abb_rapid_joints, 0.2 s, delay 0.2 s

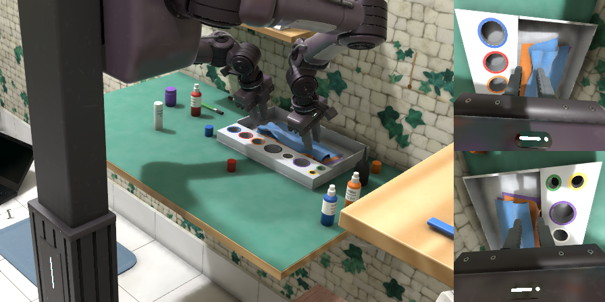R joints 77 26 -115 83 -46 -26 54, 551 -116 81, 37 0 -93, -93 1 -37, 25. L joints 22 14 -36 81 -33 -70 -22, 553 73 79, 36 0 -93, 93 -1 36, 24. Torso joints 890. Base. Camera -694 -990 852, 64 61 -48, 71 -71 5
T_ROB_R: MoveAbsJ [77.4,25.7,-115.2,82.9,-45.6,-25.8,54.4], vmax, fine, tool0;
T_ROB_R: g_MoveTo 25.4;
T_ROB_L: MoveAbsJ [21.6,13.5,-36.1,80.8,-33.4,-69.6,-22.0], vmax, fine, tool0;
T_ROB_L: g_MoveTo 24.2;
Set_torso [889.7];
Set_base [0.0,0.0,0.0];

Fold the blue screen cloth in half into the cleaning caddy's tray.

T_ROB_R: MoveAbsJ [78.7,29.4,-114.3,90.7,-49.3,-28.1,57.6], vmax, fine, tool0;
T_ROB_R: g_MoveTo 31.2;
T_ROB_L: MoveAbsJ [16.9,13.0,-32.9,88.1,-37.1,-75.0,-20.3], vmax, fine, tool0;
T_ROB_L: g_MoveTo 32.7;
